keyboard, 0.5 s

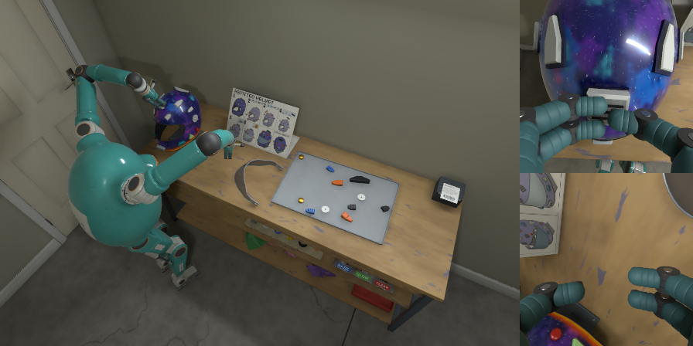R -231 1280 1180, -13 87 48, -8 48 -87, 36, tips 0 -27 130, 12 26 131, -12 26 131. L -581 1088 1335, 19 92 35, 88 -1 -47, 0, tips 0 10 127, 12 -8 128, -12 -8 129. Base. Camera 2211, -4 79 62, 100 5 0

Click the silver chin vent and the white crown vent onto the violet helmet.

L> d3 f12 w5 z7 thumb 0 1 1 index 0 -2 2
